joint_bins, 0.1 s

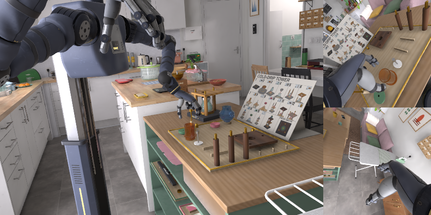R joints -19 70 61 116 81 -98 8, 375 -500 499, 0 0 -100, 100 0 0, 96, tips 15 -12 123, 21 106 124, 4 106 125, -13 107 122, -28 104 102. L joints 63 63 -122 131 -3 -66 108, 349 241 132, 0 -1 -100, -100 -6 0, 65, tips 15 -6 124, 24 -87 125, 6 -87 125, -10 -40 66, -22 -39 59. Torso joints 874. Base. Camera 564 -992 496, -27 93 -24, 96 25 -9

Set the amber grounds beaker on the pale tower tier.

128 128 128 128 128 128 128 255 128 128 128 128 128 128 128 128 128 128 128 128 128 128 128 128 128 128 128 128 128 128 175 128 128 128 128 128 128 128 128 128 128 128 128 128 128 128 128 128 128 128
